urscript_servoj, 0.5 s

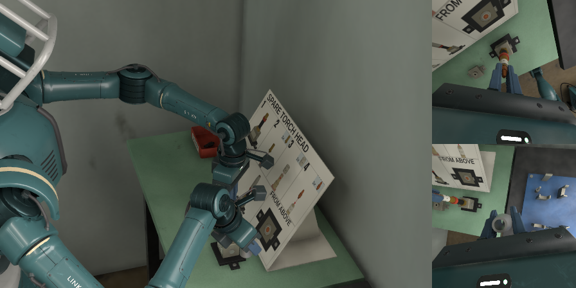R joints 47 46 -40 112 -126 85 24, 524 -206 215, 49 20 -85, 38 -92 0, 26. L joints 84 5 -87 62 -96 90 -164, 540 -3 172, 0 0 -100, -66 -75 0, 11. Torso joints 441. Base. Camera 147 -1245 1239, 22 79 -57, 97 -26 2
servoj([0.8259, 0.8020, -0.6956, 1.9585, -2.1947, 1.4871, 0.4129]) # right
rq_move(194) # right
servoj([1.4668, 0.0908, -1.5148, 1.0850, -1.6822, 1.5628, -2.8676]) # left
rq_move(230) # left
set_torso([0.441])
set_base([0.000, 0.000, 0.0000])

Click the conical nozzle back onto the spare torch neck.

servoj([0.8264, 0.8023, -0.6952, 1.9595, -2.1941, 1.4881, 0.4133]) # right
rq_move(255) # right
servoj([1.4616, 0.0907, -1.5055, 1.0858, -1.6917, 1.5678, -2.4349]) # left
rq_move(195) # left
set_base([0.000, 0.000, 0.0002])
